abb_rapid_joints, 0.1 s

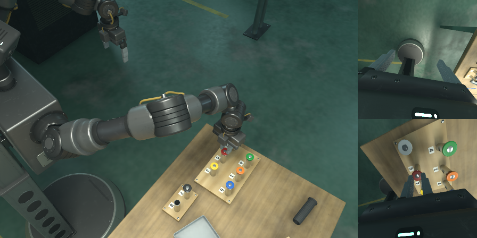R joints -43 135 12 82 -54 36 117, 512 -575 109, -1 0 -100, 0 -100 0, 20. L joints 153 -11 -133 91 -26 60 -156, 457 -33 287, 0 0 -100, 0 -100 0, 110. Torso joints 660. Camera -73 -904 1127, 44 43 -79, 70 -71 0
T_ROB_R: MoveAbsJ [-42.8,135.1,11.9,82.2,-53.5,36.4,116.7], vmax, fine, tool0;
T_ROB_R: g_MoveTo 19.8;
T_ROB_L: MoveAbsJ [152.8,-10.9,-133.0,91.2,-25.9,59.9,-156.1], vmax, fine, tool0;
T_ROB_L: g_MoveTo 110.0;
Set_torso [660.3];

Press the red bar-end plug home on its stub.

T_ROB_R: MoveAbsJ [-44.4,134.4,12.4,82.2,-52.5,35.1,117.2], vmax, fine, tool0;
T_ROB_L: MoveAbsJ [152.7,-10.9,-133.1,91.0,-25.9,60.0,-156.2], vmax, fine, tool0;
